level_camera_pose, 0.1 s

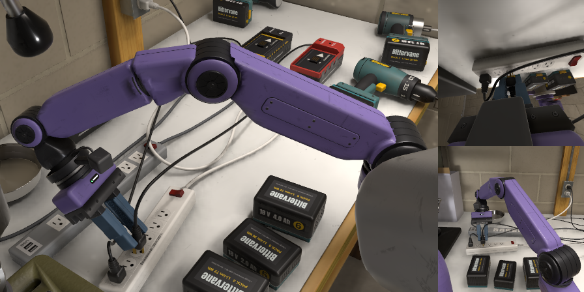R -132 580 509, 59 76 -25, 39 0 92, 21. Camera 649, 0 62 78, 100 0 0
R467645377559576475539500592021

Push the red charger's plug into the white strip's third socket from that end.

R467648377559577475539500592000
